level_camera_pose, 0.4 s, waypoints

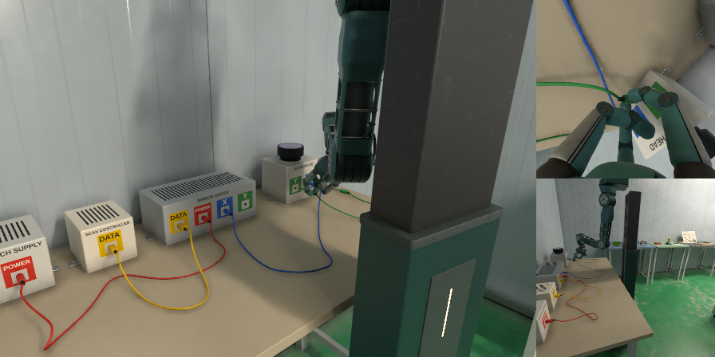R 146 449 1126, -35 84 42, -54 -55 64, 21, tips 0 29 105, 11 6 149, -13 7 150. Base. Camera 1324, 0 33 94, 100 0 0
R537612532465584542446445564021t500500500i500500500m500500500 B500500500

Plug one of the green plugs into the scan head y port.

R533613534465584542446445564006t500500501i482489487m514492491
